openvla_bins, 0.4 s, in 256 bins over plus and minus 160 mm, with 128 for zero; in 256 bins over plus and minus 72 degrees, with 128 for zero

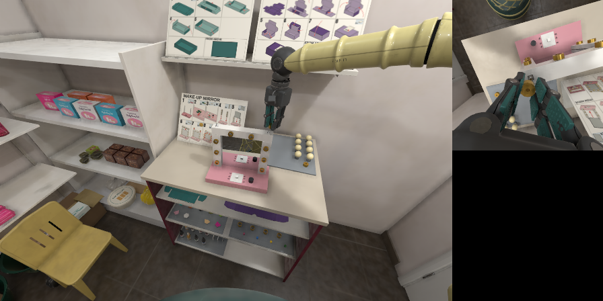R 191 -113 723, 0 78 63, -68 -46 57, 22. Base. Camera 677, 0 -78 -63

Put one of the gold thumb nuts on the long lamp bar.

120 131 124 128 125 125 37 128 128 128
